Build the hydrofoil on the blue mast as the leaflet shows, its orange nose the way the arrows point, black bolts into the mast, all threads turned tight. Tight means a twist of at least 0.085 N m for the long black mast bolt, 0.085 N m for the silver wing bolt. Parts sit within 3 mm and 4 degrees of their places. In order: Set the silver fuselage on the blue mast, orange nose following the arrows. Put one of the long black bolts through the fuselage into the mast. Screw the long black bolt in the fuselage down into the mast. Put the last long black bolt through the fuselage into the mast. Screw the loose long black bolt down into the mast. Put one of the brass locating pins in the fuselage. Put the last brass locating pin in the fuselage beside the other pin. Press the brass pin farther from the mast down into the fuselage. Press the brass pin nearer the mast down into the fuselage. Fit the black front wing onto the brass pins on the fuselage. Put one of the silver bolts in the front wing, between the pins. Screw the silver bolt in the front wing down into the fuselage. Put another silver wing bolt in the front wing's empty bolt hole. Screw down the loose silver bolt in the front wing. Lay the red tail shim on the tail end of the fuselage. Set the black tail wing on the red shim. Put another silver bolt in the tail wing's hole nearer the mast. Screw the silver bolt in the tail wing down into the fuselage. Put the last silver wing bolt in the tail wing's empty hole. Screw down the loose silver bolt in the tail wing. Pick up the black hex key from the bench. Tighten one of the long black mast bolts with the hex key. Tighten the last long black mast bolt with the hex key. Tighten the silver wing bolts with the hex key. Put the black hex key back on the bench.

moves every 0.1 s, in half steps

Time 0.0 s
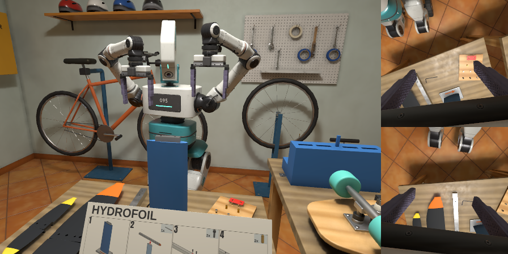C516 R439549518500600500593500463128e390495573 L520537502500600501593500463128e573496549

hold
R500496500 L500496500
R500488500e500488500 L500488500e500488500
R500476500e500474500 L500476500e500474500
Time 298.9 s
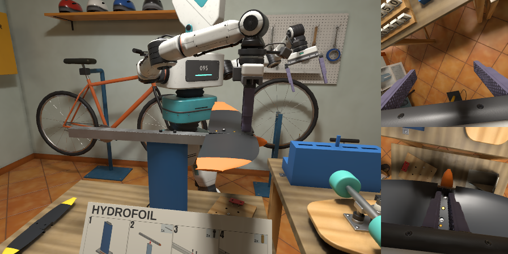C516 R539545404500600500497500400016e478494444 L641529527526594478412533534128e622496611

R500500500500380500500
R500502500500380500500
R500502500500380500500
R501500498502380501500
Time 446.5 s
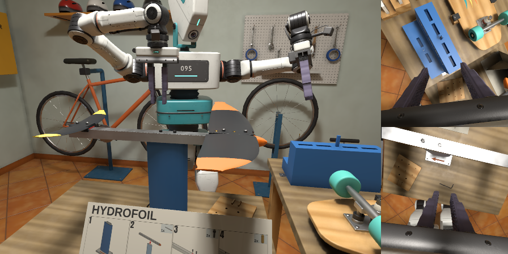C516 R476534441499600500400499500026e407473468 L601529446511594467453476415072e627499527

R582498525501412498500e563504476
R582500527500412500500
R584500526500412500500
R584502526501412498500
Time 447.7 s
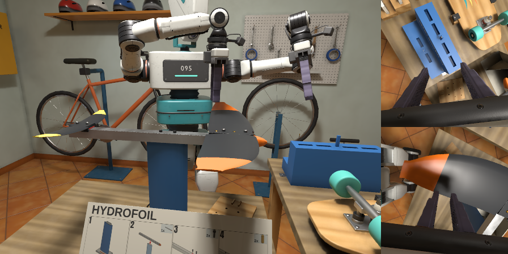C516 R523534456499600500514500401026e449479462 L601529446511594467453476415072e627499527

R502500501
hold
hold
B500500499
B499500492
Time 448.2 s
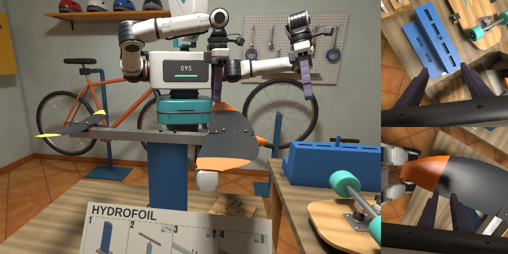C516 R523534456500600500516499401026e449480462 L601529446511594467453476415072e627499527

B498500480
R498500499 L498500499 B496500465
B495500452
L496500499 B493500441
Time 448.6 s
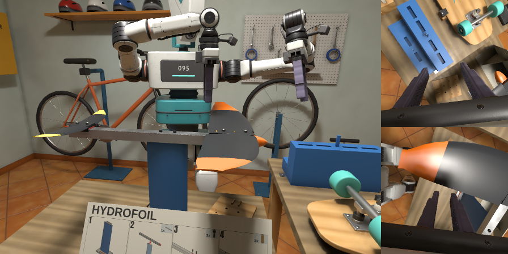C516 R514534455500600500506500400026e440480468 L590529438507594466445476420072e624499516

R498500499 B492501434
L498498499 B492501429
B492501427
L499500498 B492500428
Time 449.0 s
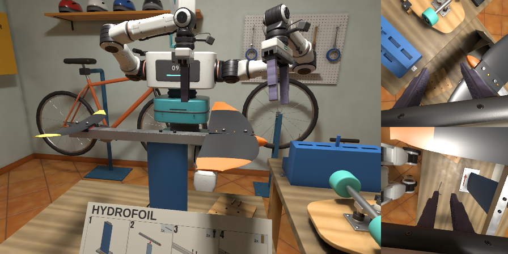C516 R493534456500600499485500401026e424480484 L564529423500594466430476433072e614499492

B493500433
B494500441
L502500501 B495501451
L504500501 B496501464
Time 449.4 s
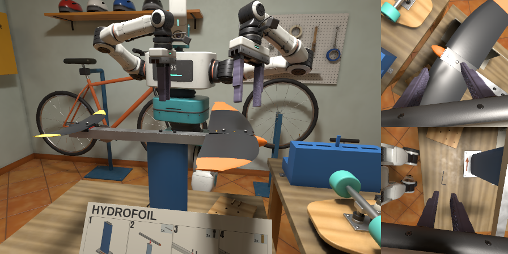C516 R475534460500600499467500406026e413480500 L539529414494594466419476447072e601499473

B497500478
R502500501 B499500491
R502500499 L502500501
R502500499
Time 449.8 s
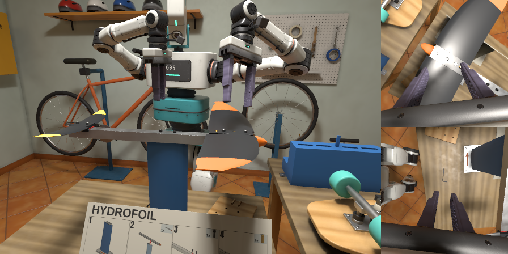C516 R472534461500600499463500407026e411480504 L534529413493594466416476451072e598499469

hold
hold
hold
hold
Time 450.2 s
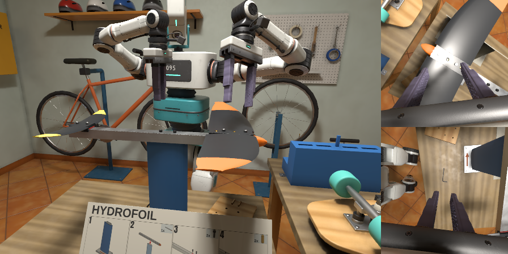C516 R472534461500600499463500407026e412480504 L534529413493594466417476451072e598499469

R500504500
R498530501501494498500
R493560502499488496500
R491590502499484496500
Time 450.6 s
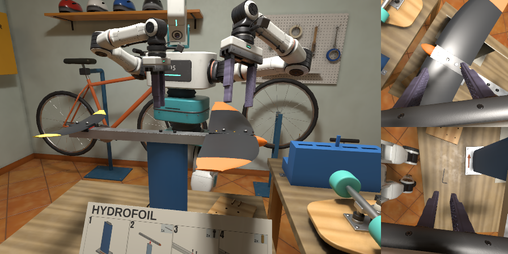C516 R471543461502600499469500405026e409483503 L535529413493594466417476451072e598499469

R489608501500482494500
R491618502498482493500
R493618502497486495500
R497618503497490495500
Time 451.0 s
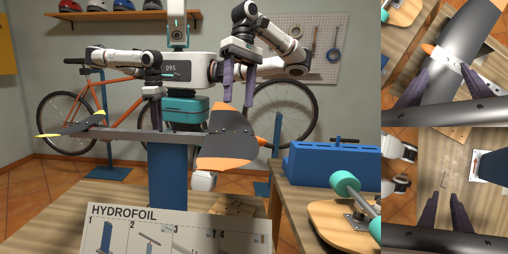C516 R470568462506600499480500402026e402497502 L534529413493594466417476451072e598499469

R498618501497492497500
R500618500
R504616499
R506616500498504499500
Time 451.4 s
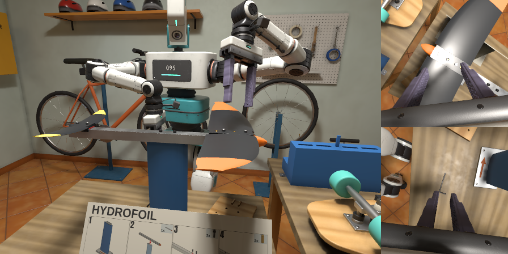C516 R470594462507600498483499401026e401511500 L535529413493594466417476451072e598499469

R508618500498506499500
R510618501498510499500
R513616499499514502500
R516610496501516504500
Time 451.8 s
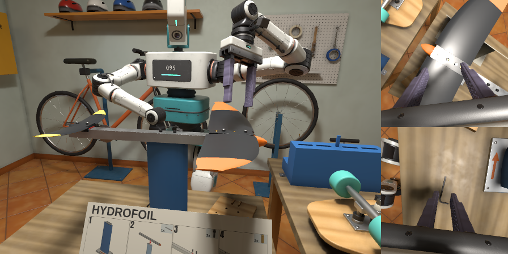C516 R472620462506600497475499403026e407525500 L534529413493594466416476451072e598499469

R518602495502516507500
R518582497504514507500
R516562496503510505500
R509540496501506502500
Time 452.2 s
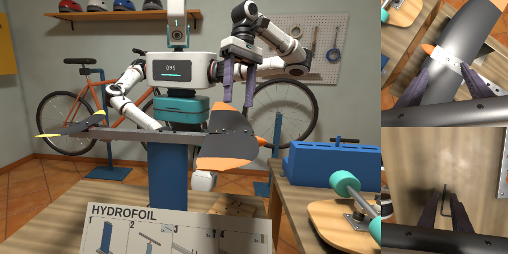C516 R476637461501600500466500406026e419536500 L535529413493594466417476451072e598499469

R505522497499504502500
R502508499499502502500
hold
hold
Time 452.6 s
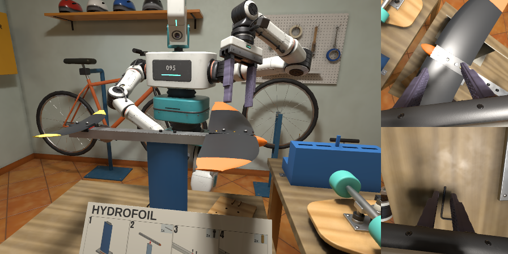C516 R476638461500600500465500406026e421538500 L535529413493594466416476451072e598499469

R500514500500498500500
R500528500500496500500
R502532501
R500530500
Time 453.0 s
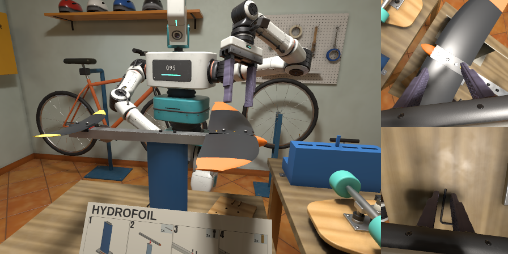C516 R477644461500600500466500406026e423541501 L535529413493594466417476451072e598499469

R500522500
R500512500
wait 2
R500500500500500500474
hold
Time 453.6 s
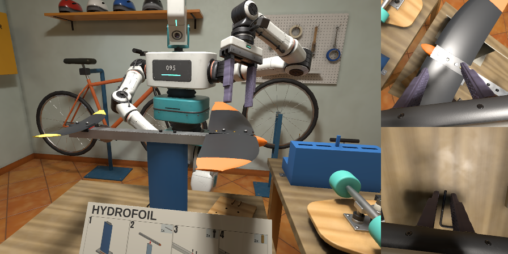C516 R477646461500600500466500406026e425543502 L535529413493594466417476451072e598499469

hold
hold
hold
hold
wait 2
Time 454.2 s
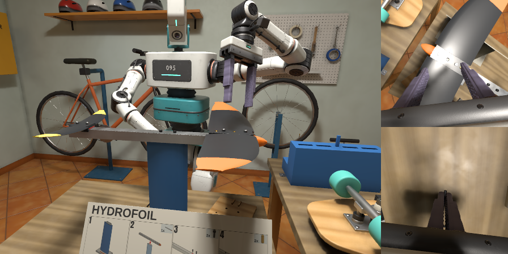C516 R477646461500600500466500406004e424543501 L535529413493594466417476451072e598499469

R500488500 L487500511501522496460
R500474500 L471498523502546492460
R500460500 L455498533503564490460
R500448500501502498500 L447498541503576488500
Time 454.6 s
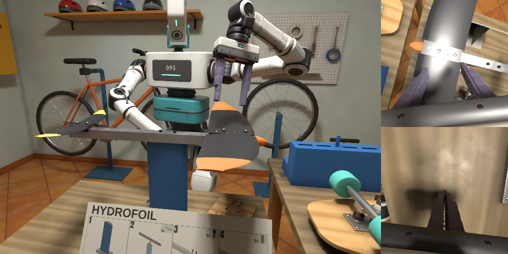C516 R477640461500600500466500406004e422540500 L527529419487595472403482484066e597499468

R494426498499508496500 L446498543501584490500
R490404497498516493500e446438491 L446498543500584494475
R484390498496530486500 L446498543497584495500
R480384497497542482500 L446496543495584496500e488492490
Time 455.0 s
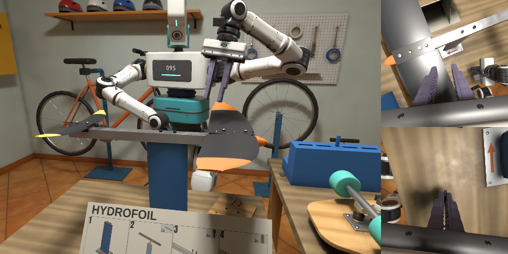C516 R474618460508600496451500413004e410528499 L516528428477596482412487545032e594498466

R476382495498550477500 L444496545492584500500
R474382495499552475500 L444498543489584501500
R474384495501552473500 L446498543489584503500
R474382495503552474500 L446496543488584505500
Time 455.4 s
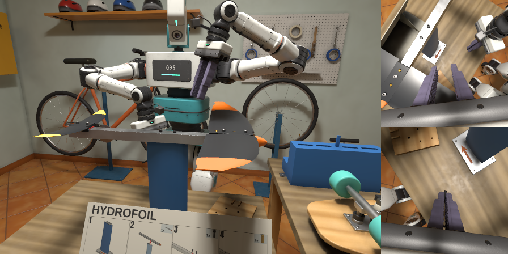C516 R469593459524597489422512438004e392517506 L504528438467594492456492590030e591498463

R474382497504550472500 L446496543485584508500
R472382496506548472500 L446496543482582512500
R470382496509546469500 L446496543480580513500e486502490
R468382495511548468500 L446496543477580514500
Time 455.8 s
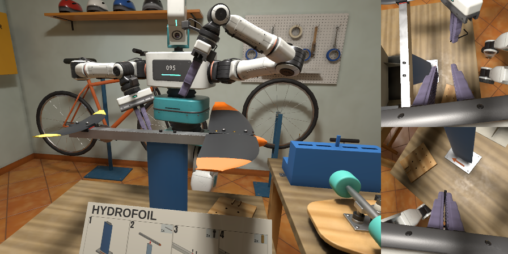C516 R462566458539590482410533471004e378510516 L492527447458591502516505599030e587499460

R463384498514550464500 L446496543475580516500
R459386499515550461500e452476561 L446496543474580520500
R455392498518546459500 L447496541473578522500
R457398496520542460500 L446494543471576523500
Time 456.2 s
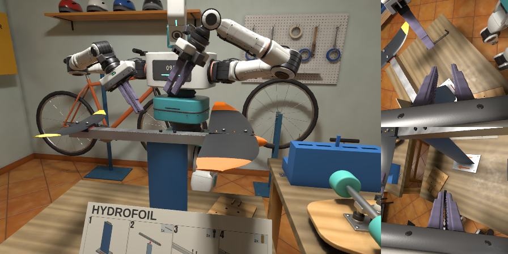C516 R453542458556579474420559508004e368505529 L480526456449585512566529570030e582501456

R463416498520536466500 L446494543468574524500
R471436498516526473500 L446496543468572526500e475514485
R484458500509516484500 L447496541467572530500
R492476500505510491500 L447494541464570532500
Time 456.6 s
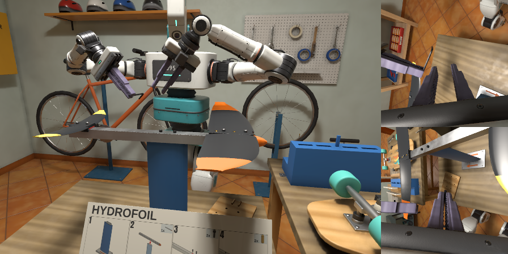C516 R448529458564571471435570528004e364504536 L469525466441578522581556517030e577505453

R498490499 L449494540464566532500
L454494537464558532500
L465496528473542524500
L479498515484526514500
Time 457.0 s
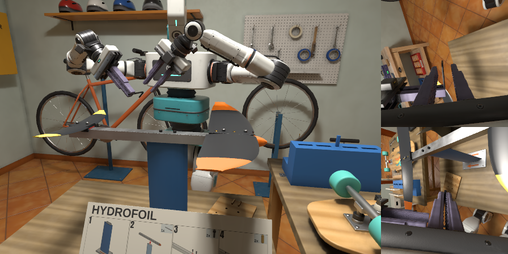C516 R448529458564571471436571529004e363504536 L460524473436572528567570474030e570510450

L492498506493512509500
hold
R500500500 L500500500
hold
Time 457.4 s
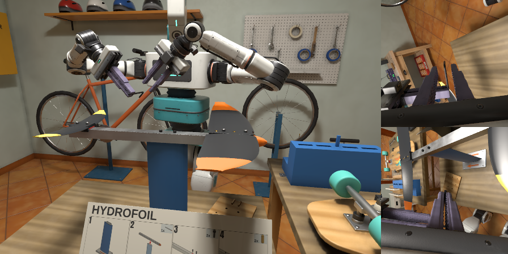C516 R448529458564571471435571529004e363504536 L459524473435570529564571471030e570511449

hold
hold
L495506503
L488514507
L480522511
